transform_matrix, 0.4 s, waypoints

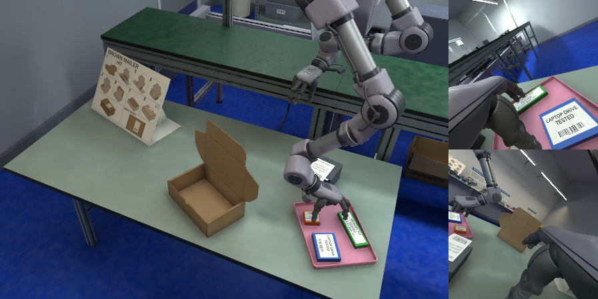R 113 -74 242, 7 36 -93, 34 87 36, 96, tips 15 -12 123, 26 105 124, 5 106 125, -11 40 66, -27 38 60. L -143 302 87, -16 5 -99, 82 56 -11, 87, tips 15 4 125, 25 -97 126, 5 -98 125, -11 -40 66, -27 -37 60. Base. Camera -235 1233 1112, 35 -67 -65, -88 -48 1
right matrix: -0.939 0.338 0.072 0.113 0.340 0.868 0.362 -0.074 0.060 0.365 -0.929 0.242; gripper: 0.096; thumb: 0.015 -0.012 0.123; index: 0.026 0.105 0.124; middle: 0.005 0.106 0.125; ring: -0.011 0.040 0.066; little: -0.027 0.038 0.060
left matrix: -0.544 0.824 -0.159 -0.143 0.829 0.557 0.049 0.302 0.129 -0.105 -0.986 0.087; gripper: 0.087; thumb: 0.015 0.004 0.125; index: 0.025 -0.097 0.126; middle: 0.005 -0.098 0.125; ring: -0.011 -0.040 0.066; little: -0.027 -0.037 0.060
base: 0.000 0.000 0.000

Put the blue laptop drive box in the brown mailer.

right matrix: -0.938 0.338 0.072 0.113 0.340 0.868 0.362 -0.074 0.059 0.364 -0.929 0.242; thumb: 0.015 -0.011 0.123; index: 0.026 0.106 0.124; ring: -0.011 0.040 0.067; little: -0.027 0.037 0.060
left matrix: -0.484 0.863 -0.144 -0.164 0.851 0.502 0.154 0.364 0.205 -0.048 -0.978 0.082; index: 0.025 -0.098 0.126
